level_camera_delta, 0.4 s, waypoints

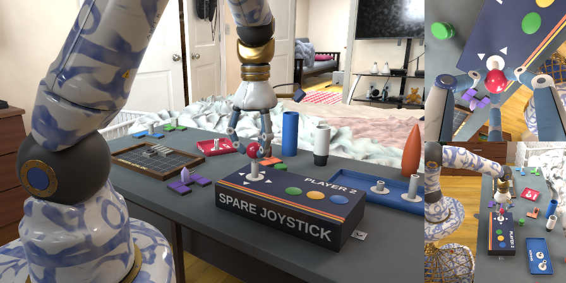R 85 236 667, 0 100 0, -61 -1 -79, 32, tips 0 -23 146, 21 12 146, -21 12 146. Base. Camera 367, -1 31 95, 100 4 0

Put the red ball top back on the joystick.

R500508500501504500485t500511495i485491493m515492494 B500500500
